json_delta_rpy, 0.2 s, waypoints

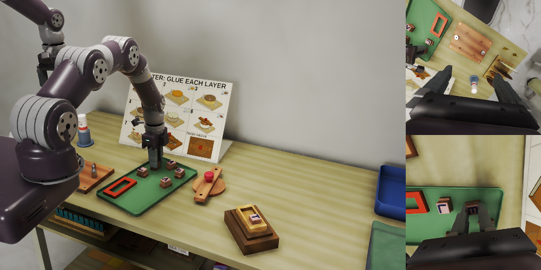R 544 -197 32, -1 0 -100, 99 -11 -1, 25. L 443 75 297, 0 0 -100, -20 98 0, 94. Base. Camera -508 -716 715, 85 28 -44, 32 -95 1

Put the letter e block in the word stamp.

{"right": {"position": {"x": 0.2, "y": 0.2, "z": 4.3}, "grip": 0.00}, "left": {"position": {"x": -0.1, "y": -0.2, "z": 0.1}}, "base": {"forward": -0.2, "left": 0.1, "turn_left": 0.0}}
